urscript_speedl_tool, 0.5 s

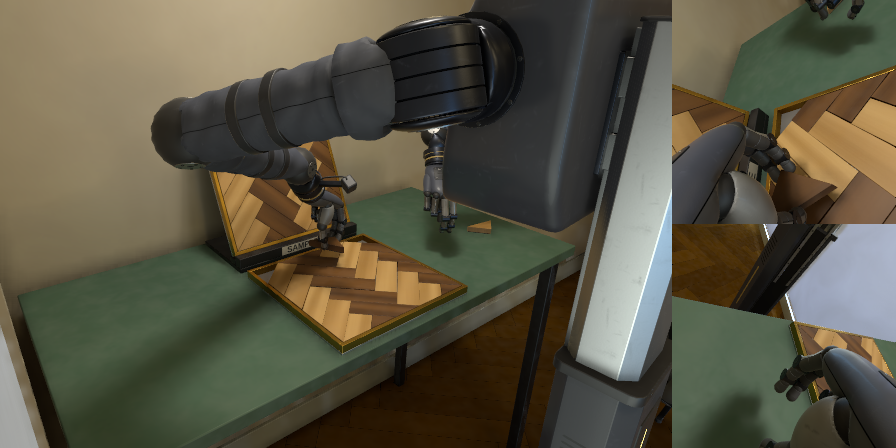R 264 465 1102, -1 100 0, 2 0 -100, 46, tips 15 16 125, 24 77 125, 6 77 126, -10 40 66, -21 40 59. L -11 464 997, 0 100 0, -46 0 -89, 32, tips 15 -23 124, 24 -70 125, 6 -70 125, -10 -43 56, -22 -42 51. Base. Camera 1339, 0 39 92, 100 -1 0

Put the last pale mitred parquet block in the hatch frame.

speedl(in_tool([0.205, -0.155, 0.031, 0.02, 0.00, -0.73]), a=5) # right
rq_move(134) # right
set_thumb([0.000, 0.000, 0.000]) # right
set_index([0.000, 0.000, 0.000]) # right
set_middle([0.000, 0.000, 0.000]) # right
set_ring([0.000, 0.000, 0.000]) # right
set_little([0.000, 0.000, 0.000]) # right
speedl(in_tool([0.027, -0.211, 0.023, 0.00, 0.00, -0.48]), a=5) # left
rq_move(209) # left
set_thumb([0.000, 0.000, 0.000]) # left
set_index([0.000, 0.000, 0.000]) # left
set_middle([0.000, 0.000, 0.000]) # left
set_ring([0.000, 0.000, 0.000]) # left
set_little([0.000, 0.000, 0.000]) # left
set_base([0.000, 0.000, 0.000])
